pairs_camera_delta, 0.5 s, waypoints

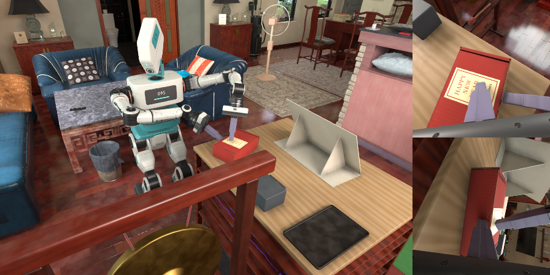R 82 8 1429, 77 60 -20, 31 -63 -71, 0. L 133 4 1377, -13 99 8, -96 -15 23, 0. Base. Camera 1680, 0 -85 -53

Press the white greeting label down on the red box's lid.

R: position x=+1 y=+1 z=-1 | L: position x=-22 y=-7 z=+19 rotation rx=+0.9 ry=-0.1 rz=+0.6 grip=+1 | base forward=+0 left=+0 turn_left=+0.0
